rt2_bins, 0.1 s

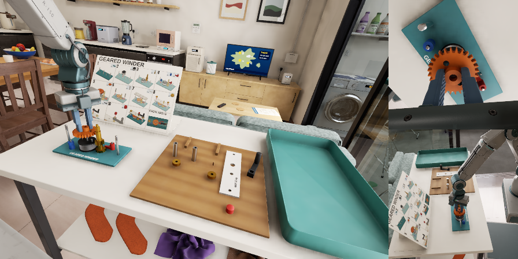R 466 210 94, 0 0 -100, 97 -25 0, 22. Camera 100 -329 406, 82 33 -46, 42 -90 10

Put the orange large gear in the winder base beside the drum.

0 128 128 126 128 128 128 224
